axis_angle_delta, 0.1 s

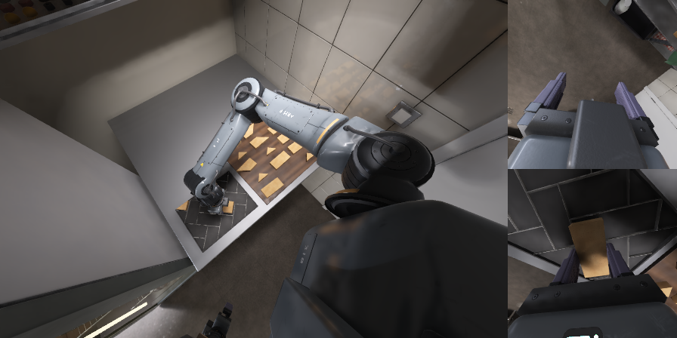R 384 -121 63, 0 0 -100, 33 -95 0, 51. L 170 250 37, 0 0 -100, 0 -100 0, 94. Base. Head -64 67. Camera 185 -52 841, 17 -35 -92, -90 -43 0

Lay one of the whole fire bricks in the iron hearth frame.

right position: 0.0 0.5 -0.1; rotation: -0.07 -0.05 1.00 1.5; gripper: 4.3
left position: 0.0 -0.1 0.0; rotation: -0.95 -0.13 -0.28 0.1
base: 0.0 0.0 0.0
head: 0.1 0.0
